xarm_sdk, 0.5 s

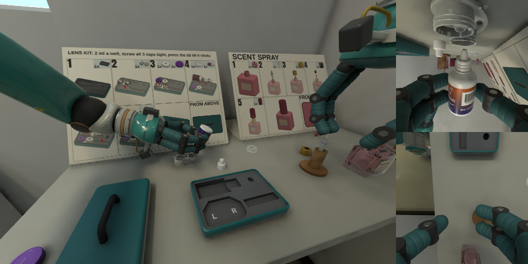R 313 -289 131, -1 0 -100, 100 6 -1, 32, tips 0 -25 145, 12 24 147, -12 24 147. L 467 -95 66, -13 -95 -27, 99 -14 0, 26, tips 0 22 145, 12 -21 146, -12 -21 147. Base. Head -14 26. Camera 194 -23 216, 87 -22 -44, -25 -97 0
right.set_servo_cartesian([313.2, -288.5, 130.6, -179.7, -0.1, 93.2])
right.set_gripper_position(216)
right.move_thumb(0.0, -25.1, 145.5)
right.move_index(11.5, 24.0, 146.7)
right.move_middle(-11.5, 24.0, 146.7)
left.set_servo_cartesian([467.2, -95.0, 66.4, -179.9, 74.1, 82.1])
left.set_gripper_position(173)
left.move_thumb(0.0, 21.6, 145.2)
left.move_index(11.5, -21.1, 146.4)
left.move_middle(-11.5, -21.4, 146.6)
base.move(0.0, 0.0, 0.0)
head.move(-14.2, 25.8)

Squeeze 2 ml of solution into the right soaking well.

right.set_gripper_position(217)
right.move_thumb(0.0, -25.9, 145.5)
right.move_index(11.5, 24.1, 146.7)
right.move_middle(-11.5, 23.7, 146.5)
left.set_servo_cartesian([467.2, -95.0, 66.4, -180.0, 74.1, 82.1])
left.set_gripper_position(75)
left.move_thumb(0.0, 9.4, 140.5)
left.move_index(11.5, -10.2, 142.7)
left.move_middle(-11.5, -11.5, 143.7)
head.move(-14.3, 25.7)
